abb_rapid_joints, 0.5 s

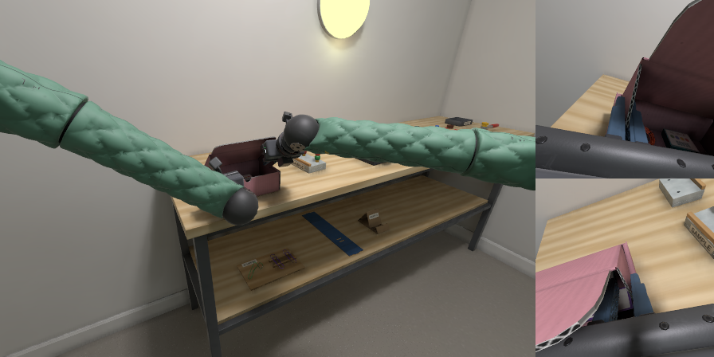R joints 100 45 -93 107 -123 55 59, 903 -125 94, 75 27 -61, 29 -95 -6, 18. L joints 120 16 -132 112 -154 99 131, 859 58 82, 92 38 1, 38 -92 5, 2. Torso joints 444. Base. Head -8 24. Camera 154 -16 386, 90 -12 -42, -14 -99 0
T_ROB_R: MoveAbsJ [99.9,45.4,-93.4,107.5,-123.3,55.1,59.2], vmax, fine, tool0;
T_ROB_R: g_MoveTo 18.4;
T_ROB_L: MoveAbsJ [119.8,16.2,-131.6,111.8,-154.4,98.6,131.5], vmax, fine, tool0;
T_ROB_L: g_MoveTo 2.5;
Set_torso [444.3];
Set_base [0.0,0.0,0.0];
Set_head [-7.9,24.5];

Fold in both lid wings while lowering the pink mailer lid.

T_ROB_R: MoveAbsJ [103.4,49.0,-92.9,112.5,-119.4,57.1,57.5], vmax, fine, tool0;
T_ROB_R: g_MoveTo 23.3;
T_ROB_L: MoveAbsJ [119.8,16.3,-131.4,111.8,-153.9,98.4,131.4], vmax, fine, tool0;
T_ROB_L: g_MoveTo 3.2;
Set_base [0.0,0.2,0.0];
